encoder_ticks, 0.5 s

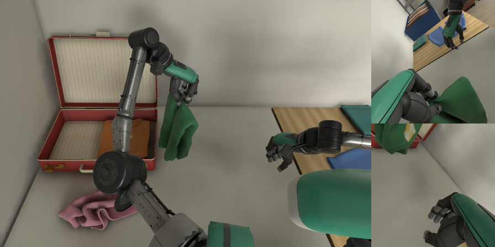R joints 137 28 -100 114 83 -62 60, 487 58 136, 1 0 -100, 85 53 1, 24, tips 15 28 124, 21 67 126, 4 66 125, -13 67 122, -27 69 110. L joints 110 56 -47 69 107 -109 -44, 548 351 272, 0 -1 -100, -36 93 -1, 1, tips 15 -34 124, 21 -49 125, 4 -49 126, -13 -47 121, -28 -49 109. Torso joints 123. Base. Camera -128 254 769, 76 10 -65, 16 -99 4
3603,2364,906,3340,2998,1346,2732,24,15,28,124,21,67,126,4,66,125,-13,67,122,-27,69,110,3298,2690,1514,2829,3263,806,1542,1,15,-34,124,21,-49,125,4,-49,126,-13,-47,121,-28,-49,109,123,0,0,2048

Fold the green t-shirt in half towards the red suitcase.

3603,2364,907,3340,2998,1346,2732,24,15,27,125,21,67,126,4,66,125,-13,66,122,-27,68,110,3329,2702,1511,2842,3189,849,1684,0,20,-72,105,18,-27,114,5,-36,119,-13,-47,122,-28,-49,109,123,0,0,2048
